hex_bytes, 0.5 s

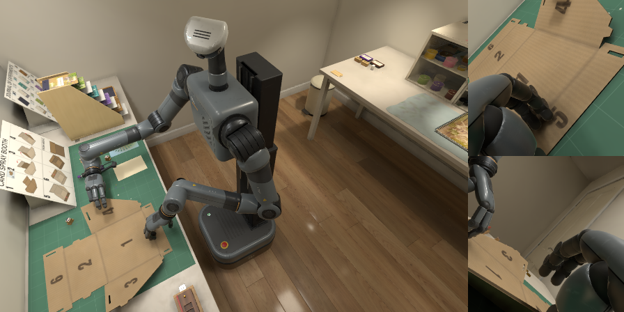R -575 917 545, 22 69 -69, 36 -72 -60, 51, tips 17 13 123, 27 81 125, 6 81 125, -13 40 67. L -321 965 456, 5 100 1, 96 -6 28, 51, tips 17 -13 124, 27 -81 124, 6 -80 125, -16 -81 121. Base. Camera 1786, -2 75 66, 100 2 0

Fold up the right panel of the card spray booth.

800800800800800800A728018498017F078880180079480080080080080080080080080080077F80080080080080080E800800800800800800800800800
